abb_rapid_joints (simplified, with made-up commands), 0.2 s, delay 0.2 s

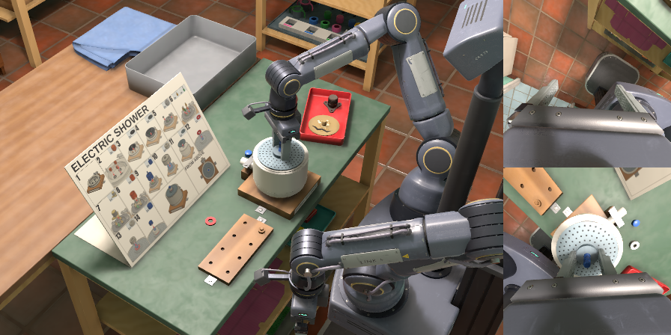R joints -5 37 45 92 -39 80 5, 414 -10 148, 0 0 -100, 82 -57 0, 41. L joints 17 -37 -20 135 -30 70 -2, 130 370 113, 0 0 -100, 42 -91 0, 110. Torso joints 416. Base. Camera -177 1031 1277, 39 -59 -71, -84 -55 0
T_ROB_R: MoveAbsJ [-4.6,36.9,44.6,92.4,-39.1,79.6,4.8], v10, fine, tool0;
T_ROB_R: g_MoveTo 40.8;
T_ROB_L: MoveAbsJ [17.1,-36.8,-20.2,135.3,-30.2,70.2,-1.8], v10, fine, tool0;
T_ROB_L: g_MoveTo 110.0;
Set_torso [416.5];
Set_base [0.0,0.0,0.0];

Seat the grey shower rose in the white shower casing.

T_ROB_R: MoveAbsJ [-4.6,36.9,44.5,92.6,-39.3,79.4,4.9], v10, fine, tool0;
T_ROB_R: g_MoveTo 51.8;
Set_base [0.1,0.1,0.0];
